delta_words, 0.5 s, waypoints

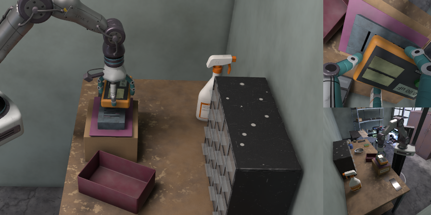R -97 854 1167, 2 100 0, 4 -1 100, 83, tips 0 -33 123, 47 27 123, -50 29 123. Camera 1056, 4 61 80, 100 -6 0

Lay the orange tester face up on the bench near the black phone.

R right 40 down 4 away 182 tipaway 6 cw 31 tipright 4 close 15t500508499i459478492m541478494
